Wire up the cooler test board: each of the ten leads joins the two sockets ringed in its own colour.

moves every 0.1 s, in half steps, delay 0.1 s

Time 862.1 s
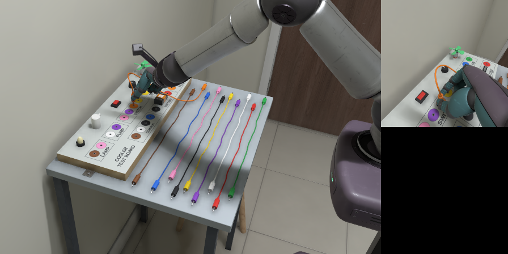C538 R471662494444583501506503600001t515535624i516557626m507544565r490542558l479541552e550560424

R503502505
R504504501
R502506500
R502508500
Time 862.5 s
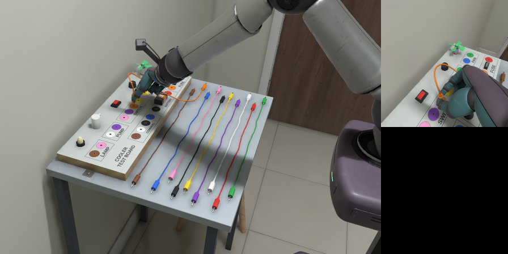C538 R472663495442581495506511599001t515535624i516557626m507545564r489542557l478541552e552557432

R502510500
R502510500
R504512499
R502514498t501508498i502491497m500500499r500501499l500501499
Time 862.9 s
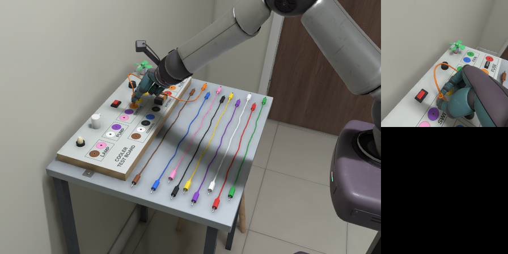C538 R472664495442581495506511599001t515535624i516557626m507545564r489542557l478541552e551558431

R502512498t501510497i502489496
Rt501512496i502488495r500501499
R502498500t500514495i501487495
Rt500515495i502487495r500500499
